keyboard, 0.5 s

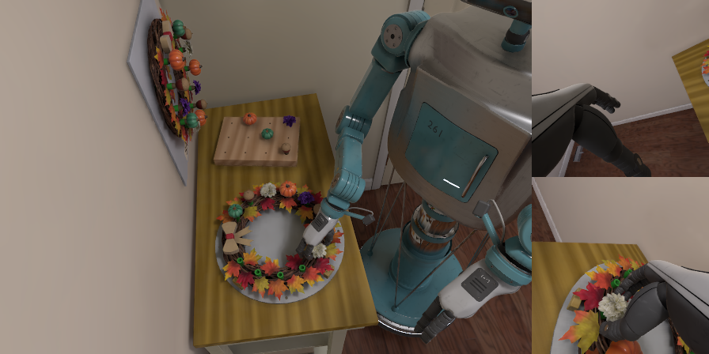R 46 966 481, 0 100 0, -83 0 -55, 48, tips 16 14 125, 21 77 126, 4 78 125. L 245 689 213, 0 100 0, 83 0 56, 96, tips 15 12 123, 21 -106 124, 4 -106 125. Base. Camera 1046, -8 79 61, 99 10 0

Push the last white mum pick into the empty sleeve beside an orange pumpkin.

R> z9 thumb 0 -4 0 index 0 6 0 middle 0 6 0
